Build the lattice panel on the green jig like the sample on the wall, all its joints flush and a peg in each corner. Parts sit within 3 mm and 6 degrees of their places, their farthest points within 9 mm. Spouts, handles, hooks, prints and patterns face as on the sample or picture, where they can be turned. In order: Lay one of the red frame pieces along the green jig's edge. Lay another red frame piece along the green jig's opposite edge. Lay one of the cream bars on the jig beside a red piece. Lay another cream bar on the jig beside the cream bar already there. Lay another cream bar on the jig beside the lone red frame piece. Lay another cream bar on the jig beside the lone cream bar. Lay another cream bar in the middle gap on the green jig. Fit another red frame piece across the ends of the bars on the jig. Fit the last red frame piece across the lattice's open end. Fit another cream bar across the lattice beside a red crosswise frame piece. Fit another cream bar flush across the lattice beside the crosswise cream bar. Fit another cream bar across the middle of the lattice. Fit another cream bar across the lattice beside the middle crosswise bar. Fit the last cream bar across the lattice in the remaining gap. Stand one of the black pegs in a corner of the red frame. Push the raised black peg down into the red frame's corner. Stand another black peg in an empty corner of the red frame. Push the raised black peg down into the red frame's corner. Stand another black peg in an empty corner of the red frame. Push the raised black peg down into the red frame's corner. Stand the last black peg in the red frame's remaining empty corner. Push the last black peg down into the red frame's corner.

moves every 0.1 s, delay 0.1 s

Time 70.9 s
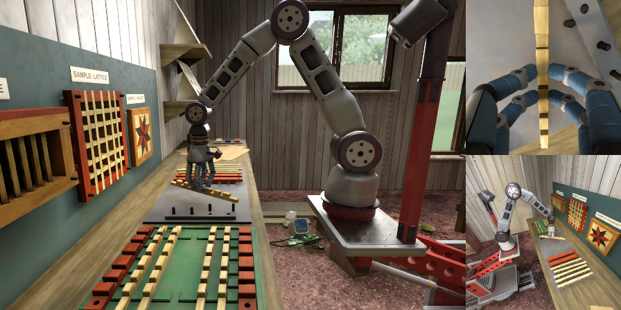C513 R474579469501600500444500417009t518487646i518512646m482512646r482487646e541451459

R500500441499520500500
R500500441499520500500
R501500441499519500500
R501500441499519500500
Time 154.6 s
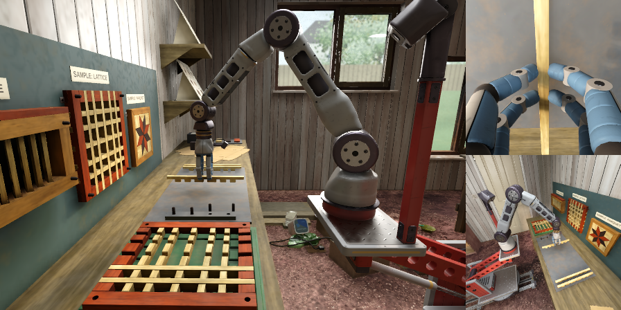C513 R474579495501600500499500400009t518488646i518513646m482513646r482488646e540453470

R500499440m500488495r500511496
R500500440499501500500
R500500440
R500500439
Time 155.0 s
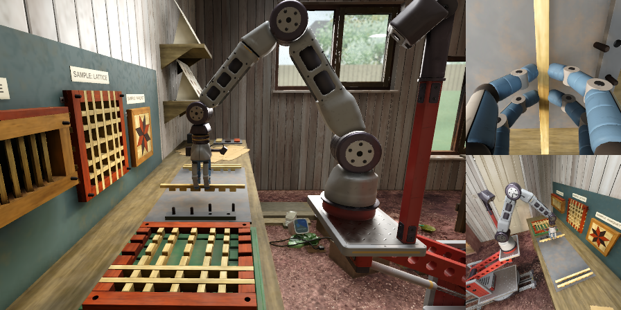C513 R474579471501600501498501400009t518488646i518513646m482512646r482488646e541451459

R501500439
R501500440
R500500440
R500500440
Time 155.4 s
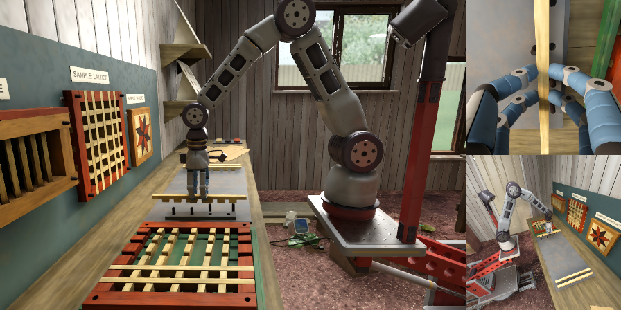C513 R474579446501600501498501400009t518488646i518513646m482512646r482488646e542450448

R500500439
R500499440
R501500440
R501500440
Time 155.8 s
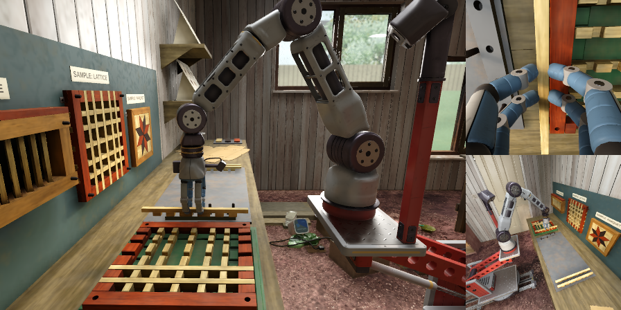C513 R474579422501600501498501400009t518488646i518513646m482512646r482488646e541452438

R501500439
R500500443
R500500449
R500500460
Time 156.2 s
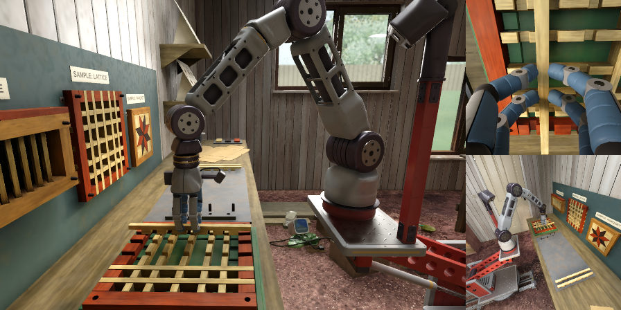C513 R474579398501600501498501400009t518488646i518513646m482512646r482488646e540455426

R500500472
R500502485
R500507494
R500509499
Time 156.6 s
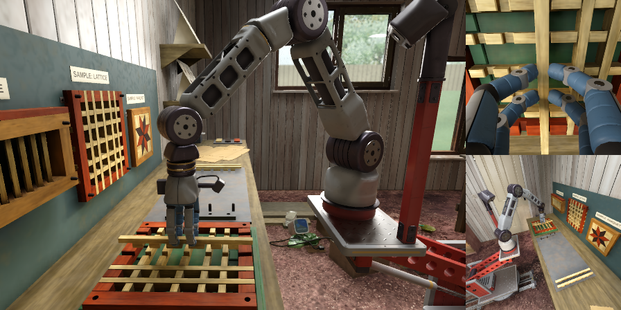C513 R474579385501600501498501400009t518488646i518513646m482512646r482488646e539457420

hold
hold
hold
R499501500t500513494i500481492m500482492r500517493
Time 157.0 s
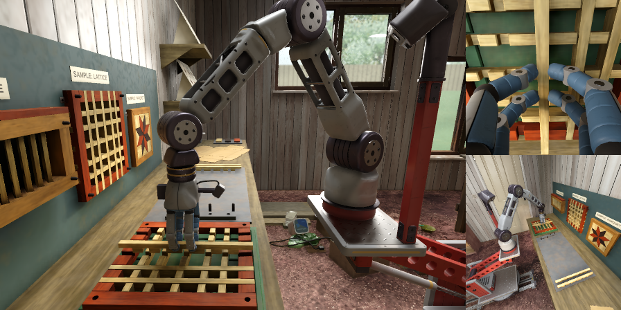C513 R474582385501600500498500400009t518488646i518513646m482512646r482488646e538458419

R499503500t500516492i500477489m500478489r500521490
R500506500
R500507500t500516492m500478489r500521490
R500508500
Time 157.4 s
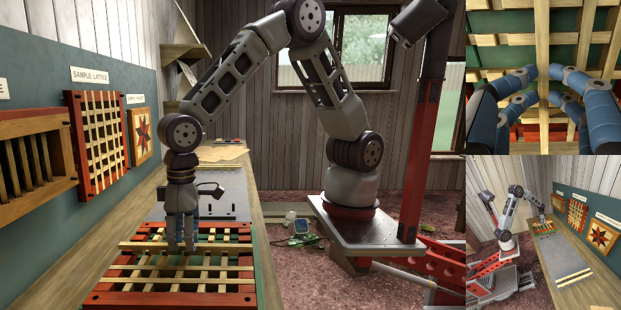C513 R473583385501600500498500400008t518488646i518512646m482512646r482488646e537459419

R500509500
R500510500
R500510500
R500511500
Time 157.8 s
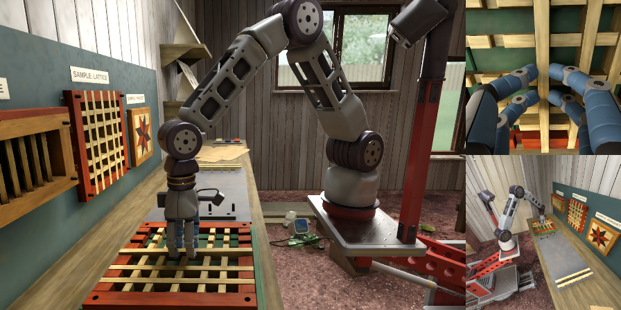C513 R473587385501600500498500400008t518489646i518512646m482512646r482488646e535460418

R500512500
R500511500
R500512500
Ri500477489r500522489
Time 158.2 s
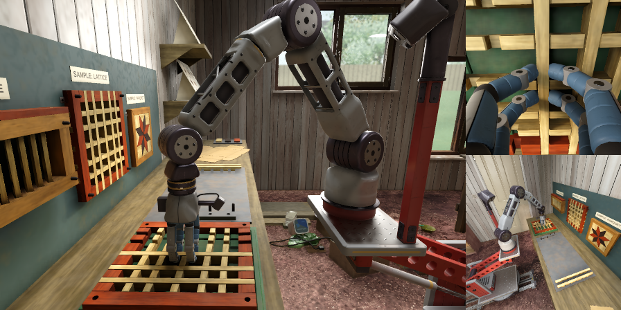C513 R473589385501600500498500400007t518489645i518512646m482512645r482488646e534461417

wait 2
R500509501t500508497i500488496m500489496r500512496
R500506501t500501500i500499500m500499500r500501500
R500503500t500499500i500501500m500501500r500499500
R500501500
R500499500t500499500
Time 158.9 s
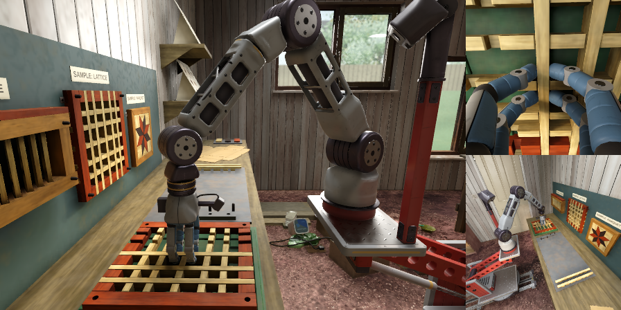C513 R473589385501600500498500400011t519487646i518514646m482513646r482487646e534462417

R500498500i500500499m500500499r500499500
Rt500499500
R500497500
R500492500
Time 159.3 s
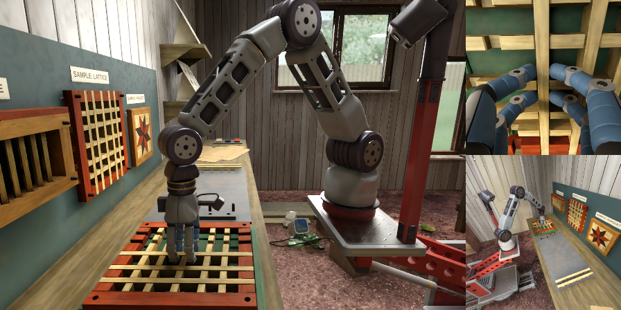C513 R473589385501600500498500400013t519485646i518514645m482514645r482485646e534462417

R500485501
R500480506
R500481514t500499500i500502501m500501501r500499500
R500488527t500498500m500502501r500498500
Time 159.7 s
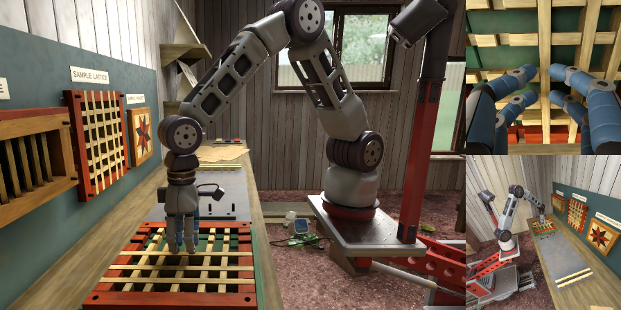C513 R473583386501600500498500400013t519485646i518514645m482514645r482485646e537459419

R500496538i500503501m500503501
R500500550m500502501r500498501
R499500556t500499501
R499500559m500501501
